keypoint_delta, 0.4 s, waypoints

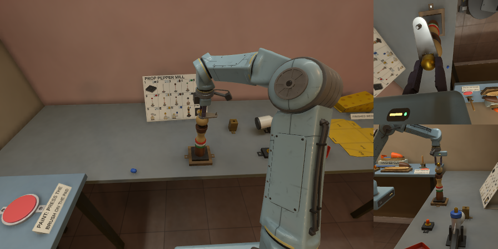R 70 434 569, 1 100 0, 15 0 -99, 26. Camera 738, 0 66 75, 100 0 0

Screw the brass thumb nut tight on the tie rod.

R491499502519500472479500532
